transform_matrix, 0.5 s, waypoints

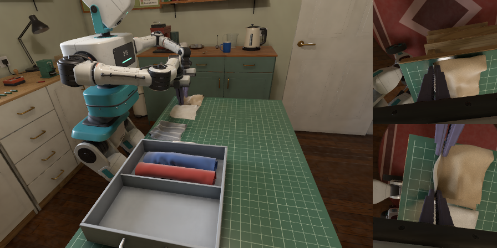R 350 185 16, 2 21 -98, 100 -4 2, 5. L 356 292 17, 0 -20 -98, 100 -6 2, 4. Base. Camera 589 -904 508, -17 85 -50, 98 17 -5
right matrix: 0.036 0.999 0.024 0.350 0.977 -0.040 0.211 0.185 0.211 0.016 -0.977 0.016; gripper: 0.005
left matrix: 0.064 0.998 0.005 0.356 0.977 -0.061 -0.202 0.292 -0.201 0.017 -0.979 0.017; gripper: 0.004
base: 0.000 0.000 0.000

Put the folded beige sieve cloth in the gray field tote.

right matrix: 0.034 0.999 0.016 0.350 0.977 -0.037 0.211 0.185 0.211 0.008 -0.977 0.016
left matrix: 0.065 0.998 0.007 0.356 0.977 -0.062 -0.204 0.291 -0.203 0.020 -0.979 0.018
